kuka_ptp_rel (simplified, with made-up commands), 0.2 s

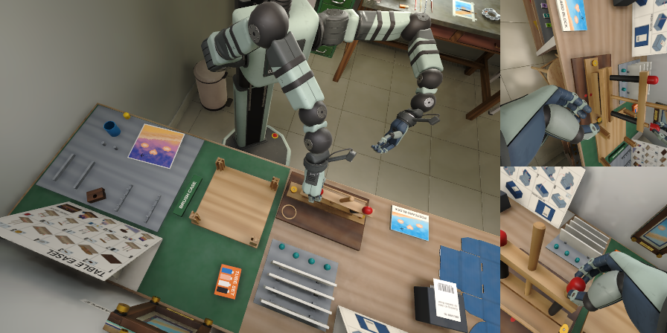R joints 143 -12 15 93 14 -22 63, 588 -60 256, 6 41 -91, 71 -65 -25, 18, tips 13 23 104, 20 54 105, 5 54 104, -9 36 47. L joints 104 73 69 101 35 -32 40, 512 225 243, 13 -99 -4, -35 -8 93, 20, tips 12 -23 105, 18 -55 105, 3 -55 105, -10 -56 102. Torso joints 764. Base. Camera 730 -371 962, -38 18 -91, 35 93 3

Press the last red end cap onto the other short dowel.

R: PTP_REL {A1 -0.53, A2 0.35, A3 1.49, A4 0.04, A5 1.95, A6 0.84, A7 0.10}
R: GRIP(3.3)
R: SET_thumb({thumb_x -1.4, thumb_y -0.2, thumb_z 0.1})
L: GRIP(19.1)
